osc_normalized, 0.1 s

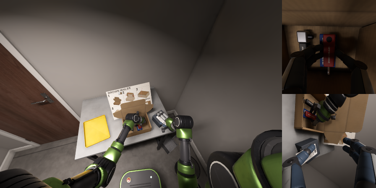R 458 -183 246, 70 44 -56, 47 30 83, 72, tips 0 -45 146, 12 44 146, -12 44 146. L 529 -31 36, 20 7 -98, 10 -99 -5, 29, tips 0 24 145, 12 -23 146, -12 -21 146. Base. Camera 110 -8 941, 66 -6 -75, -10 -100 0

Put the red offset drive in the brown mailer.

[0.000, 0.000, 0.000, 0.000, 0.000, 0.000, -0.14, 0.000, 0.000, 0.000, 0.000, 0.000, 0.000, 0.000, 0.000, 0.000, 0.000, 0.000, 0.000, 0.000, 0.000, 0.000, 0.42, 0.000, 0.006, 0.000, 0.000, -0.006, 0.000, 0.000, -0.008, 0.000, 0.000, 0.000, 0.000]
